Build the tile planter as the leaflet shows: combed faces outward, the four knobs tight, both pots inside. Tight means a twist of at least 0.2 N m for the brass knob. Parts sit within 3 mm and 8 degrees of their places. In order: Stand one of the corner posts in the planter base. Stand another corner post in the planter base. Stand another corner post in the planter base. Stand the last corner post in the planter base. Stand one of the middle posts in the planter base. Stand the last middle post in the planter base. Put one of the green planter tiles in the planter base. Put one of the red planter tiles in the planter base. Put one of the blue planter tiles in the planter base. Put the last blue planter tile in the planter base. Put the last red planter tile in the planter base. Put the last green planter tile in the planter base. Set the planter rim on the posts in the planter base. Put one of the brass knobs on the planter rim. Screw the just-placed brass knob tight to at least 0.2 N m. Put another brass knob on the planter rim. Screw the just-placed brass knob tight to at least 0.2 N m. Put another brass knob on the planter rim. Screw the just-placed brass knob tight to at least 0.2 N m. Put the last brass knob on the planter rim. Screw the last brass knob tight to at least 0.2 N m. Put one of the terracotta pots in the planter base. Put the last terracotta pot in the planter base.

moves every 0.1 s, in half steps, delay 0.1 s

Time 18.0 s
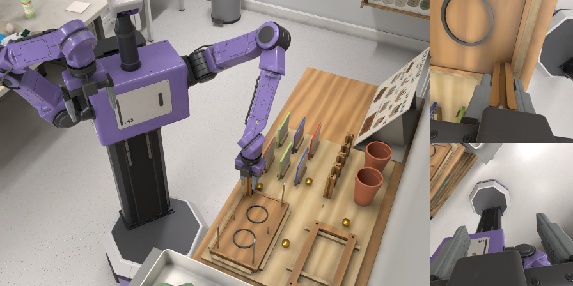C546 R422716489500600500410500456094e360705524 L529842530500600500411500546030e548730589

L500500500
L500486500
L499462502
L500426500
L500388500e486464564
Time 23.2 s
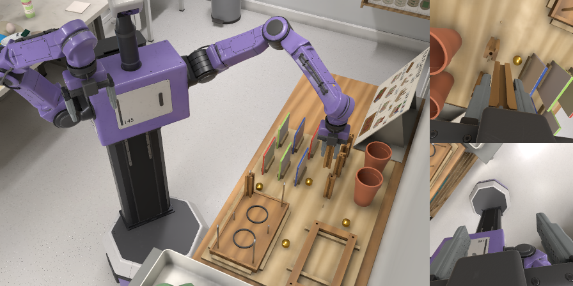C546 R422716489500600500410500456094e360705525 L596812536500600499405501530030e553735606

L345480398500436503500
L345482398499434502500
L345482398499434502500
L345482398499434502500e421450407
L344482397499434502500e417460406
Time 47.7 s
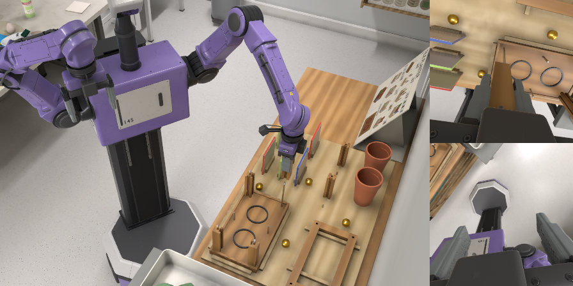C546 R422716489500600500410500456094e360705524 L558804517500600500456500410030e525710583

hold
hold
hold
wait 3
L503502500
L503506500
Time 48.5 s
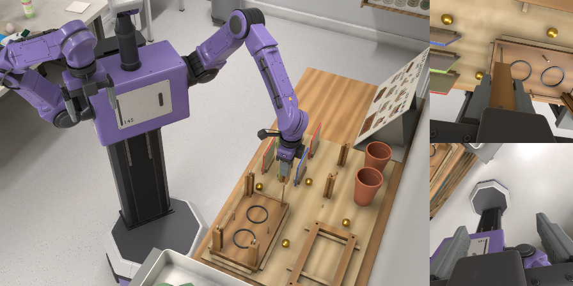C546 R422716489500600500410500456094e360705524 L557807516500600500454500411030e525711582

L501510498
L500512500
L500514500
L500514500
L500516500
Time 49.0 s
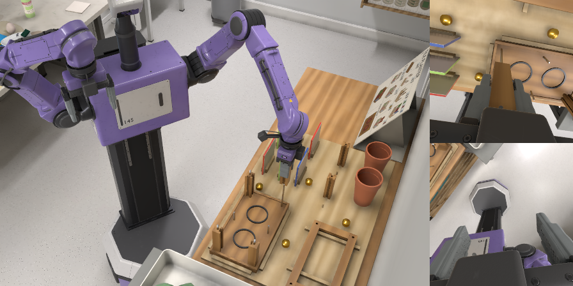C546 R422716489500600500410500456094e360705524 L557809516500600500454500411030e526712581

L500516500
L500516500
L500514500
L499512502
L499508502
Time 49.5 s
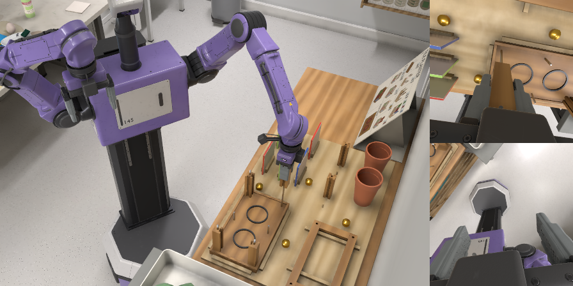C546 R422716489500600500410500456094e360705524 L557812516500600500454500411030e527713580

hold
hold
hold
L500522500
L500546500
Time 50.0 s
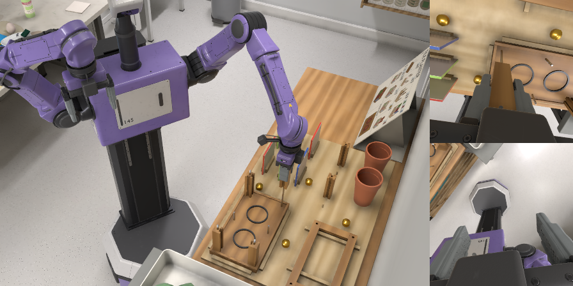C546 R422716489500600500410500456094e360705524 L557814516500600500454500411030e527713580

L500574500
L501592498
L501604498e526544462
L500604500e526548462
L499588502e524544468
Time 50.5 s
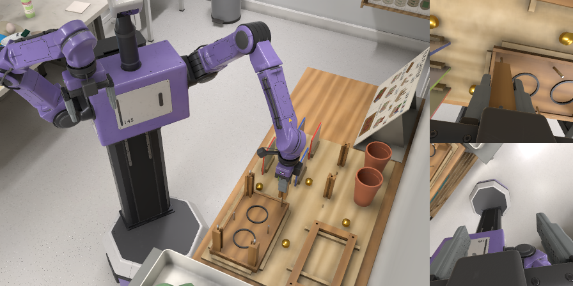C546 R422716489500600500410500456094e360705524 L557829516500600500454500411030e530719574

L499568502
L500546500
L498532499
hold
L500508500
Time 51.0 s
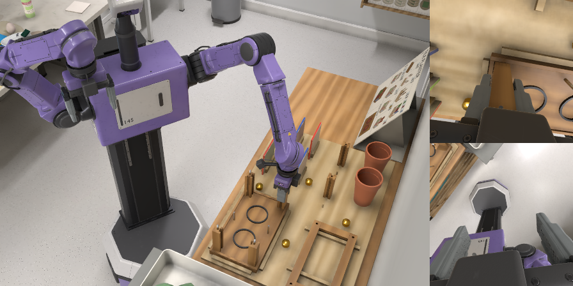C546 R422716489500600500410500456094e360705524 L557841516500600500454500411030e533725569

L500502500
hold
hold
L500500500500500500516
hold
hold
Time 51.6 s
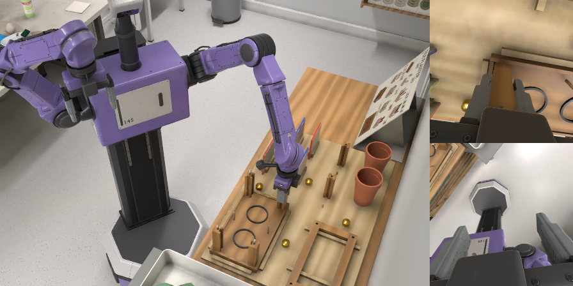C546 R422716489500600500410500456094e360705524 L557842516500600500454500411043e533726568

hold
L500494500
L500470500
L500438500
L502394501
L506364505
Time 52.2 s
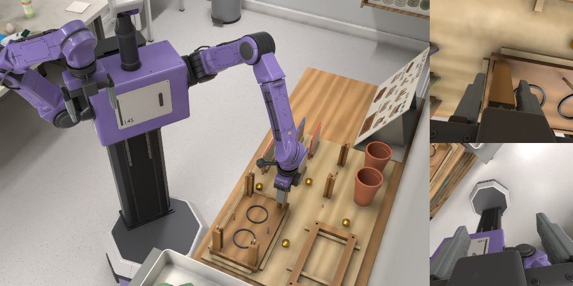C546 R422716489500600500410500456094e360705524 L557838516500600500454500411046e532724570

L530366514
L561392524
L603438538e535504549
L640480551e561532540
L662510558e573554531
